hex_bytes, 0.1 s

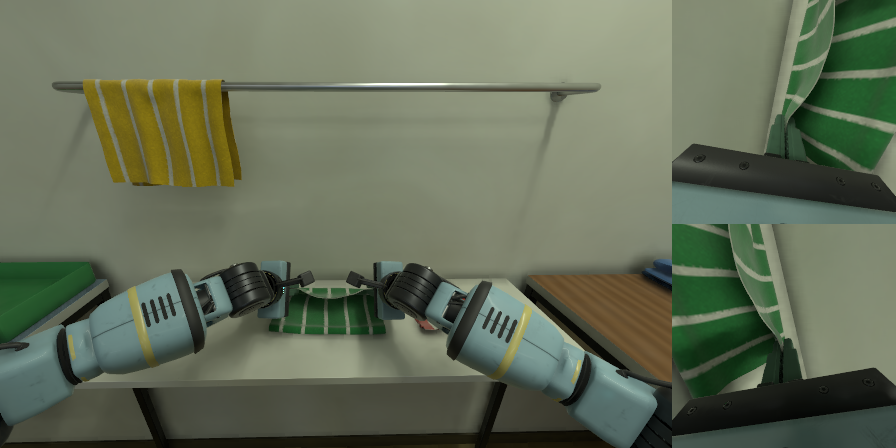R 87 379 526, -21 56 80, 1 -82 57, 2. L -103 380 528, 24 56 79, 0 82 -58, 2. Base. Head 0 22. Camera 416, 0 37 93, 100 0 0

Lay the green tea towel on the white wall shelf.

80A7AE7DA8257FF809FFF8038577D27DF8017F6FFF800800800800800
